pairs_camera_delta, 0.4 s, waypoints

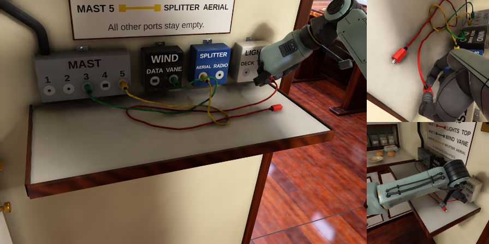R 249 -124 927, -4 30 95, -95 27 -12, 2, tips 22 40 129, 27 69 131, 8 54 75, -14 52 67. Camera 415, 6 -85 -52

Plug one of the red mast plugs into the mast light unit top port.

position x=+3 y=-4 z=+1 rotation rx=-0.4 ry=-6.2 rz=-6.1 grip=-2 thumb thumb_x=+3 thumb_y=+11 thumb_z=-6 index index_x=-1 index_y=-12 index_z=-6 middle middle_x=+0 middle_y=+1 middle_z=+0 ring ring_x=-1 ring_y=+0 ring_z=+0
